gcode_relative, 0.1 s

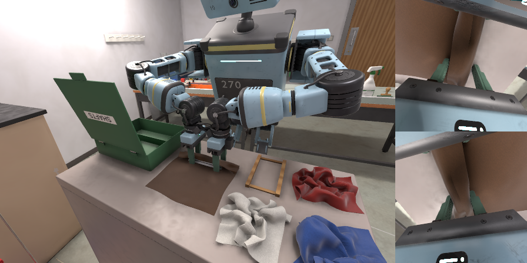R 434 -83 15, 0 0 -100, 100 0 0, 40. L 431 21 16, 0 0 -100, -100 1 0, 55. Base. Camera 946 226 420, -78 -44 -44, -47 88 -5

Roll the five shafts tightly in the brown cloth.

T1 G91 G1 X0.0 Y0.0 Z0.0 A0.0 B0.0 C0.0 S36.9
T2 G91 G1 X0.5 Y0.4 Z0.4 A0.0 B0.0 C0.0 S52.4
